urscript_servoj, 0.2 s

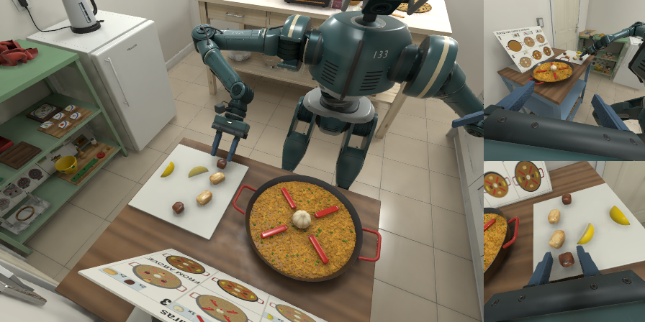R joints 90 79 -104 134 -148 59 76, 467 -305 60, 75 -3 -66, -4 -100 -1, 47. L joints -21 50 63 128 129 -84 131, 296 321 234, 47 -82 -31, -88 -42 -22, 110. Torso joints 345. Base. Camera 939 -23 664, -60 -27 -76, -40 92 -1
servoj([1.5626, 1.3866, -1.8170, 2.3328, -2.5858, 1.0216, 1.3241]) # right
rq_move(147) # right
servoj([-0.3699, 0.8647, 1.0928, 2.2283, 2.2429, -1.4740, 2.2853]) # left
rq_move(0) # left
set_torso([0.345])
set_base([0.000, 0.000, 0.0000])

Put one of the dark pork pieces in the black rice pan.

servoj([1.5574, 1.4343, -1.8227, 2.3064, -2.5401, 0.8805, 1.1806]) # right
rq_move(156) # right
set_base([0.000, 0.000, -0.0001])
